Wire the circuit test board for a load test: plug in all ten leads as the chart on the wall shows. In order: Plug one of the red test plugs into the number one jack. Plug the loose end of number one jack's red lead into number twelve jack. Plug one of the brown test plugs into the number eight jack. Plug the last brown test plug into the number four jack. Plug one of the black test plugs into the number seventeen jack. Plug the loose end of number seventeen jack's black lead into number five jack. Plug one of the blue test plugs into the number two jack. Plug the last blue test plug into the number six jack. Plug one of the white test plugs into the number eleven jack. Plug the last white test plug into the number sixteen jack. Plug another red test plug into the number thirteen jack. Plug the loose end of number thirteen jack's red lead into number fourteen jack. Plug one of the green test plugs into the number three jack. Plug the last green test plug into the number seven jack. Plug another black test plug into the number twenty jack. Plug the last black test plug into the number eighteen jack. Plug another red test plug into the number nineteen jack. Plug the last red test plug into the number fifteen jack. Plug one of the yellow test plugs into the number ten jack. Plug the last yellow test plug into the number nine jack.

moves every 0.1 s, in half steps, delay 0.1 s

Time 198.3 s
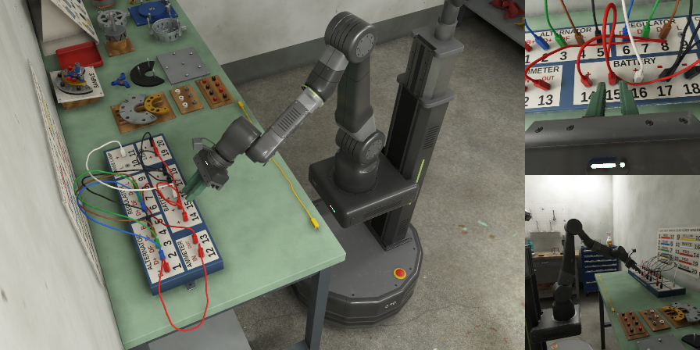C548 R450763477435570471458499591019e559679533

R564432567525482489500
R556452580538474484500
R542474585543468482500
R532488589545466483500
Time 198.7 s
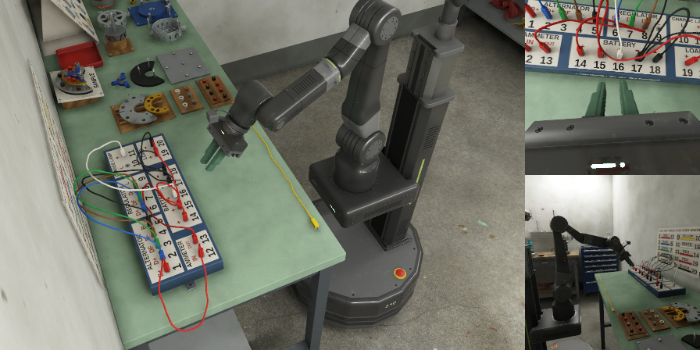C548 R462752493446582479442483580019e573677544

R527498591546468481500
R526504591546468481500
R525508590545468483500
R524510592545468483500
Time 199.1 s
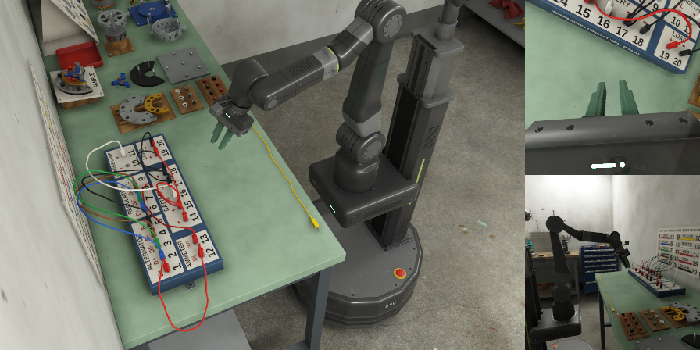C548 R468752513461592496422469554019e575677546

R525512590548468482500
R525516590548468482500
R524518588545468483500
R524516588545468483500
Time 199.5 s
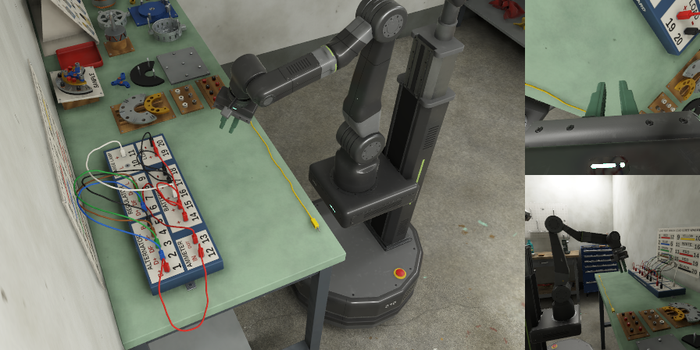C548 R473755532471594519408467521019e575677546

R524516588548468482500
R523518585547468484500
R523518585545468483500
R525516586545468483500
